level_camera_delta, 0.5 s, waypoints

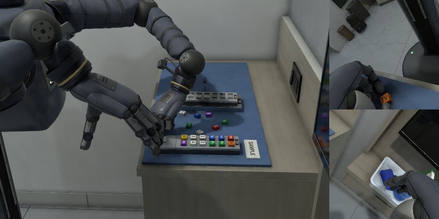R -86 382 612, 0 100 0, 100 0 0, 96, tips 15 -12 123, 21 106 124, 4 106 125, -13 107 122, -28 104 102. L -28 631 1046, -3 100 -2, 72 4 69, 10, tips 18 -30 106, 18 -65 108, 6 -43 74, -10 -40 66, -21 -39 59. Base. Camera 643, -1 47 89, 100 3 0

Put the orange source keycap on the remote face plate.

R500501500 L500500499500499500492t500495500i500505500m500500500r500500499l501500500 B500500500
